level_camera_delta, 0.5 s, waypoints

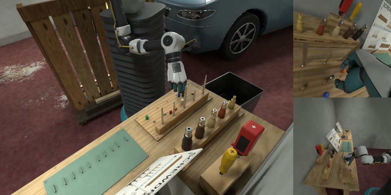R 115 517 584, 11 99 0, 2 0 -100, 19, tips 15 23 124, 15 71 126, 6 43 74, -10 40 66, -22 39 59. Base. Camera 598, -6 68 73, 100 9 0

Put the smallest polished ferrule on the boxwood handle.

R492519498500499498501t500500500i500500500m500500500r500500500l500500500 B500500500
